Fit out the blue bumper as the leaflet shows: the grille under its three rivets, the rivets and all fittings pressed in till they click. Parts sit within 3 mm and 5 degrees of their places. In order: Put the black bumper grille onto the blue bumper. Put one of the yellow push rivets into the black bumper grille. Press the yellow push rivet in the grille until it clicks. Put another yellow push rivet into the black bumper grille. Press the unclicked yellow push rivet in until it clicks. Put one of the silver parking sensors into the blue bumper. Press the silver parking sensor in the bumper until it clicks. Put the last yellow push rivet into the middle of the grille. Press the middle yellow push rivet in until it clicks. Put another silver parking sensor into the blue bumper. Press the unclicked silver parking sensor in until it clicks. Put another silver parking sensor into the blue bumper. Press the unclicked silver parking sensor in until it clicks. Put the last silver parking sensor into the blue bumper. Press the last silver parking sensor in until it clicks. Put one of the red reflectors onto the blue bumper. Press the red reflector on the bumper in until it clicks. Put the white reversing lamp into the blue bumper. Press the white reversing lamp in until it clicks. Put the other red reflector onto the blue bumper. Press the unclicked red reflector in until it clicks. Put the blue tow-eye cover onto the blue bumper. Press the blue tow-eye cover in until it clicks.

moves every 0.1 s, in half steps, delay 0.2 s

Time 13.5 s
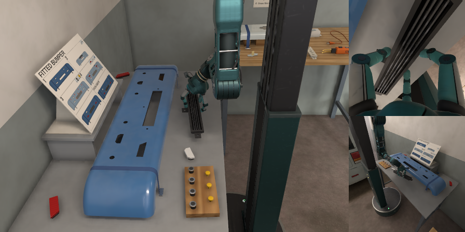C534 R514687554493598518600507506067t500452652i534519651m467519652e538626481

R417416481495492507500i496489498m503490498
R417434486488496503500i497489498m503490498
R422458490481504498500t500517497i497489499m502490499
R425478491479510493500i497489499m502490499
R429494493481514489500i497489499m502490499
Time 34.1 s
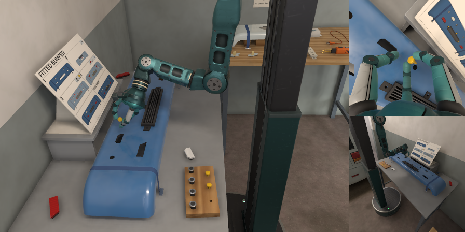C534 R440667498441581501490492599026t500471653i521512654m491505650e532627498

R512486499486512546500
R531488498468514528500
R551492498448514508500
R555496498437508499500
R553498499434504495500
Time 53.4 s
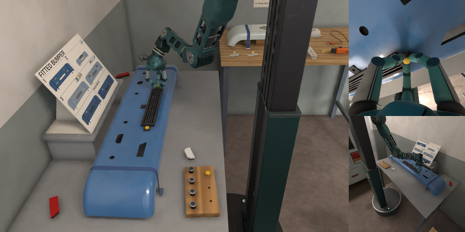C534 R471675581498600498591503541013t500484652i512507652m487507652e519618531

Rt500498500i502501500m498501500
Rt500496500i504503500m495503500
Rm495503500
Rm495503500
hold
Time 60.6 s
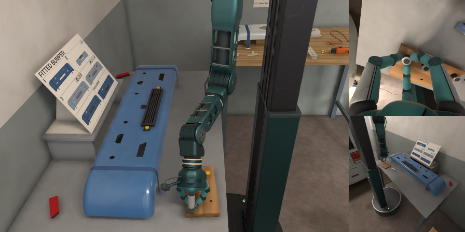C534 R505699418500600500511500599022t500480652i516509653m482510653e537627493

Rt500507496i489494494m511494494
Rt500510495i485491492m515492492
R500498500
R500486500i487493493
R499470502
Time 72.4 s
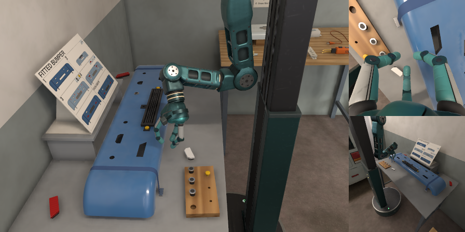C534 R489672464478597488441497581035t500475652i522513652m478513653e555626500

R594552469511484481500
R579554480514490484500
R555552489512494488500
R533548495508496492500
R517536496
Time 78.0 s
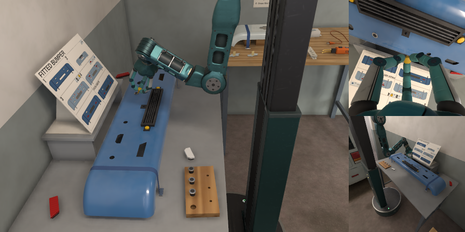C534 R456652535468593515470505405012t500486652i514508652m488507652e530627498

R499546523484480462500
R499556513488486473500
R500554504493494486500
R500540500
R501526498500500500500
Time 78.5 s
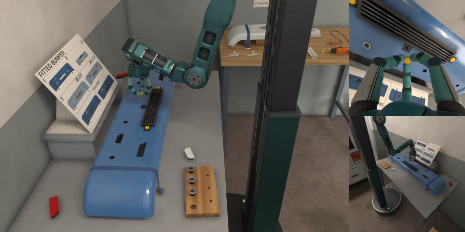C534 R456663541499600500490500401012t500486652i514508652m488507652e515624503

R501512498
R500504500
hold
hold
hold
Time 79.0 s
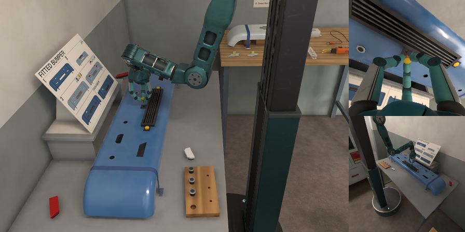C534 R456668541500600500490500401012t500486652i514508652m488507652e516624503

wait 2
R499508502501500498500
R501516503500500496500
R499516502
R499514502i485490491
R500514500i485490491
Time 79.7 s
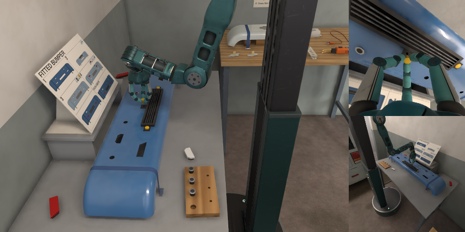C534 R456670541502600500490500401012t500486652i514508652m488507652e515624504

R503514499i485490491
R500514500i485490491
R500512500i485490491
R500506500i485490491
Ri485490491
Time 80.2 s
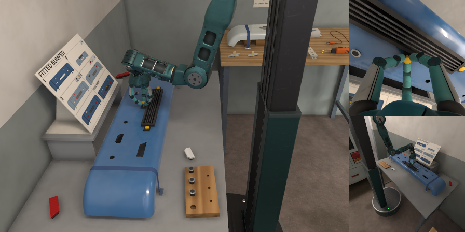C534 R456674541502600500490500401012t500486652i514508652m488507652e515624504

Ri485490491
Ri485490491
Rt500509495i489492493m512493493
Rt500503499i496497498m504498498
Rt500499500i501500500m499500500
Rt500499500
Rt500498500i502501500m499501500
Rt500498500i502501500m498501500
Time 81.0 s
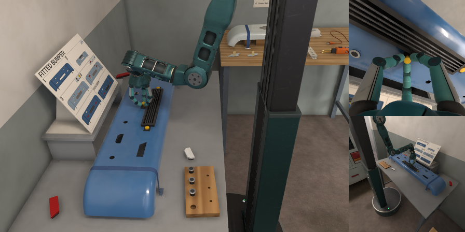C534 R456674541502600500490500401015t500485653i515509652m487508653e516624503

Rt500495499i505503500m494503499
Rt500495500i505503501
Rm496502500
hold
hold
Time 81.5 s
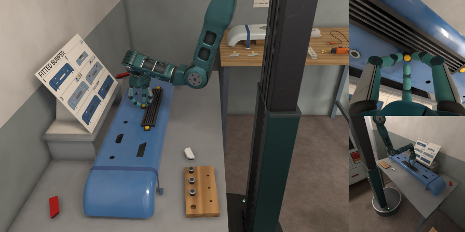C534 R456674541502600500490500401026t500479652i519511652m482510652e516624503

R500498500i503501500
R500496500
R499492502502500501500i501501500
R497488501503500503500i498499500
R494492504507500509500
R488496508511500516500
R487500510510500517500
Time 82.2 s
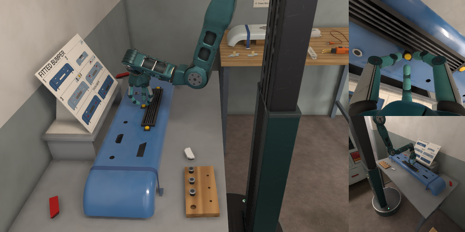C534 R456673542501600501490501401029t500478653i521512652m481511652e516624503

R490504509511500516500
R493508506507500509500
R497512501
R499516502
R499518502502500501500
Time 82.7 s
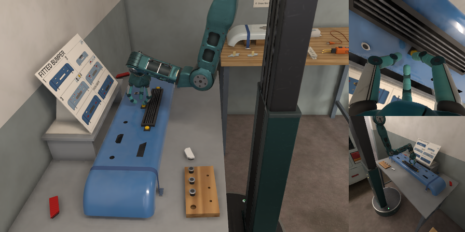C534 R453673544488599509489508401027t500478653i519511652m481511652e520625502

R499524502
R497526501i501501503
R496524505i503502504
Ri505503506
R493520506i507504507
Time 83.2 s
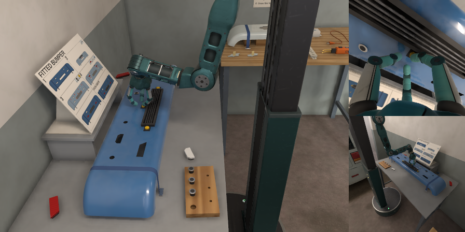C534 R453675543487599510489509401024t500478653i515509648m481511652e521625501

Ri508505507
Ri509505508
R493518506t500496500i514508508m496502500
R493506506t500493500i518511508m494503500
R495490498501500503500i520512507
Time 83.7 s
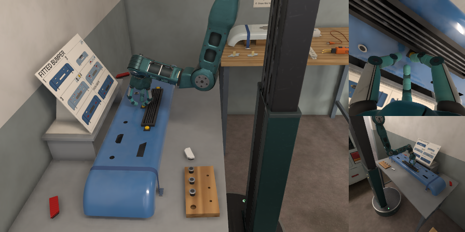C534 R453675543488599510489508401024t500478653i515509649m481511652e521625501

R499470473505500513500i520512505
R504456441509498524500i517510503
R510458402509496534500i501501499
R515470376507492540500i492495497
R516482367501486538500i490494496
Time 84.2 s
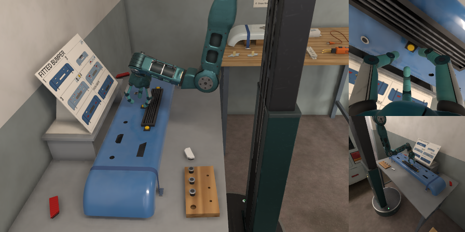C534 R452669538478597513489511401049t500471653i535520656m475514652e527627499

R517490370496478535500i493496497
R523498373491472531500
R531502374490466524500i498499500
R539504375493458512500
R548508375497452503500
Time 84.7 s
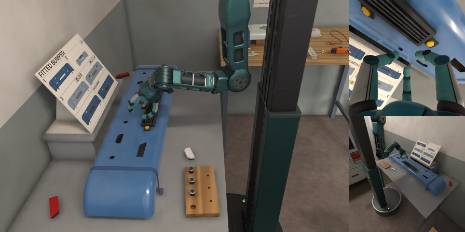C534 R457664503446584507501509400042t500471653i526515652m475514652e551626500

R552514381498450499500
R559520384500448496500
R566524389503446488500
R571528393508444482500
R573532399516446472500
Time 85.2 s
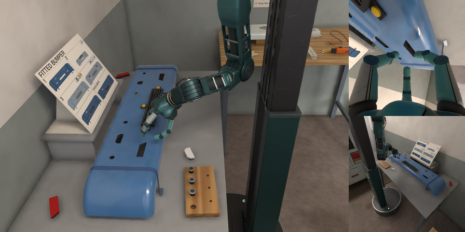C534 R471666470445581481542507409041t500471653i525514653m475514652e554624514

R577538403523448467500
R580546406529450464500
R579554414533454464500
R567556431534464467500
R551556448531472474500
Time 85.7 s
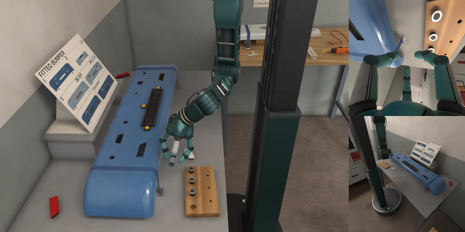C534 R492676444477595478580505441041t500471653i525514653m475514652e542627508

R533552469523482482500
R518544484514490489500
R507532494
R503520499
R500508500
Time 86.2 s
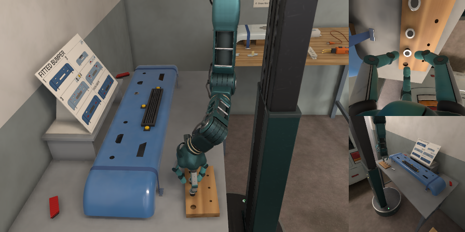C534 R505690432500600500592500461041t500471653i525514653m475514652e537627490

R500502500
hold
hold
hold
R499514502t500501500i499499500m501499500
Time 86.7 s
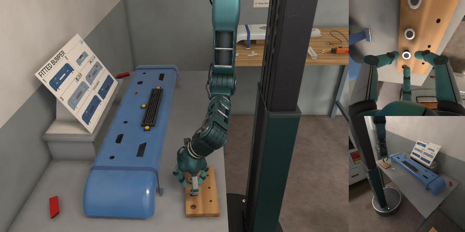C534 R506693432500600500592500461041t500471653i525514653m475514652e536627489

R499528502t500505500i495497500m504498500
R500530500t500505500
R500522500t500505500i495497500m504498500
R500512500t500505500i495497500m504497500
Rt500505500i495497500m504497500
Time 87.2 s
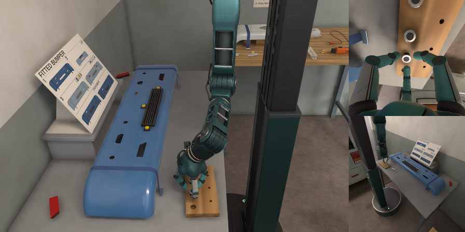C534 R506698432500600500592500461033t500475653i521512653m478513652e536627488

Rt500505500i495497500m504497500
Rt500505500i495497500m504497500
Rt500501500i499499500m505497500
Rt500504498i494497497m505497498
Rt500509495i489493493m510494494
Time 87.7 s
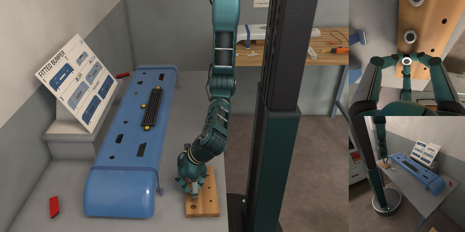C534 R506699432500600500592500461021t500481653i516509654m483510653e536627488

hold
R500498500i490494495
R500486500t500508497
R499472502
R495456507494502504500
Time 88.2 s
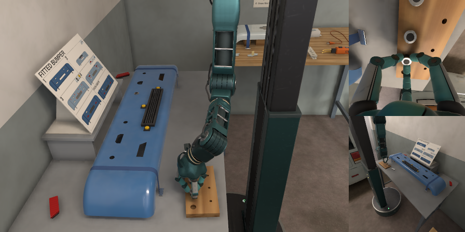C534 R506699432500600500592500461019t500482652i514508652m484509652e536627488

R488442512485504509500
R474432530472510518500
R457426549462514527500t500510496i489493494m511493494
R442426564461518535500t500511495i487492493m513492493
R429432572465522541500
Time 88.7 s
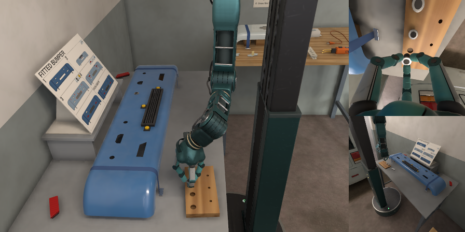C534 R502686435493599488591502458019t500482653i515508652m484509652e539627498

R418442573474522543500m513492493
R412450573485520539500m513492493
R408460576500520530500m513492493
R407470577512518518500
R407474584519516512500
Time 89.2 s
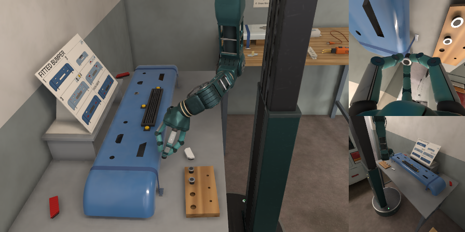C534 R481668453457584466578517440017t500483652i513508652m484509652e551623520

R412480586523514508500
R429486578522508499500
R444488569520504489500
R455490563518502484500
R462490562517500481500i489493495m513491493
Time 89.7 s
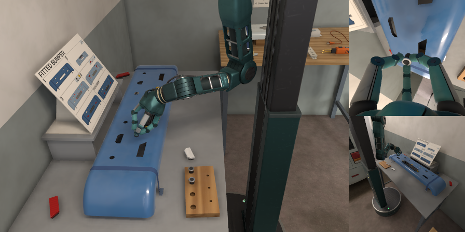C534 R457662475447583485569533435017t500483652i513508652m484509652e556625508

R466492564514498478500m513491493
R467492566513498475500i490493494m513491493
R468494569513496471500i489493494m512491493
R469498571509494469500i489493494m512491493
R470500570505494467500i490493494m512491493
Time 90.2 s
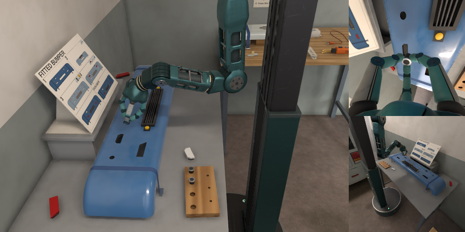C534 R447660492464593497575528440017t500483652i513508652m484509652e544627497

R474504565504494465500m512491493
R481512553500494470500m512490493
R488520538498494475500m512490493
R493522521499496487500t500510495i492495495m510491494
R499518506500500496500t500511495i491494495m511491494
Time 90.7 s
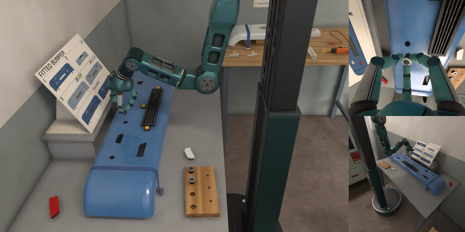C534 R440661510494600501584506446017t500483652i513507652m484509652e521626497

R502510501t500510495i492494495m510491494
Rt500508496i494496497m508492495
Ri494496497m508492495
Ri494496497m508492495
Ri494495497m508492495
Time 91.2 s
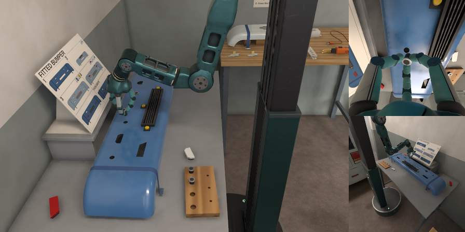C534 R440665512500600500585500447018t500483652i513508652m484509652e518625498

Rm508492495
Rm508492496
Rm508492496
Rm508492495
Rm508492495
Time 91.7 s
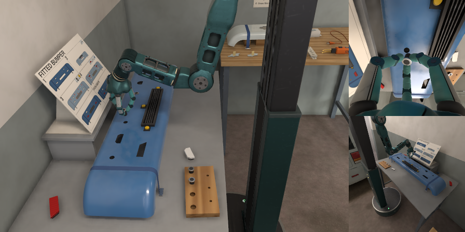C534 R440665512500600500585500447018t500483652i514508652m484509652e518625498

R500502500499500502500m508492495
R501512503497500507500m508492495
R502522505495500511500i494496497m508492495
R503526503496500509500i494496497m508492495
R502526501i494496497m508492495
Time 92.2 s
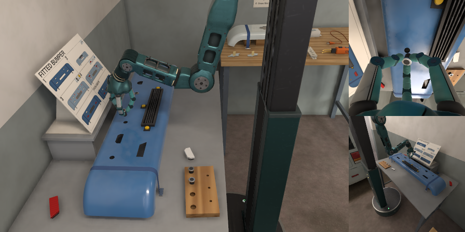C534 R439666513498600499585501447018t500483652i514508652m484509652e519625498

R500522500i494496497m508492495
R498516499i494496497m508492495
R498512499i494496497m508492495
R500510500i494496497m508492495
R502512501i494496497m508492495
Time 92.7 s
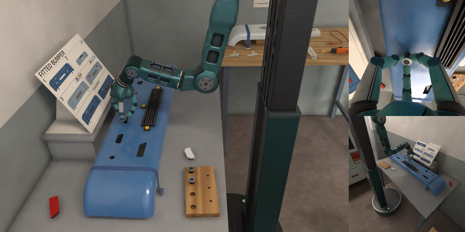C534 R440672513494600497585504447018t500483652i514508652m484509652e523626498

R502514501i494496497m508492495
R500516500m508491495
R500516500t500509496i494495497m509490495
R497510501t500506497i496497498m506493496
Ri496497498m506493496
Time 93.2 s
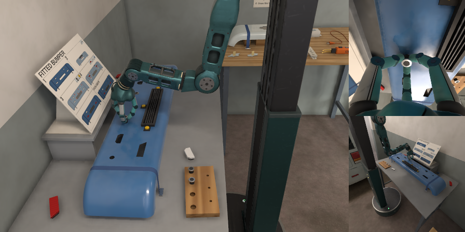C534 R440676513494600497585504447014t500485651i512507651m486508651e523626498

Ri495496498m507492496
Rt500507497i493495497m508491495
Rt500506497i494496497m506493496
Rt500502499i498499499m502498499
Rt500499500i501500500m499500500
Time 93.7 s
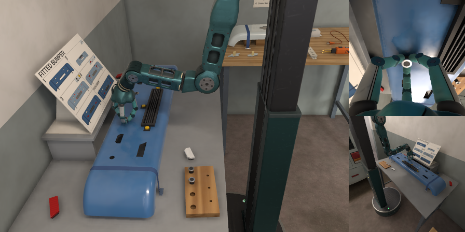C534 R440677513494600497585504447013t500485651i512507652m486508651e523626498

Rt500499500i501501500m499501500
Rt500498500i502501500m499501500
Rt500498500i502501500m498501500
Rt500494500i507504500m495503500
Rt500493501m494503501
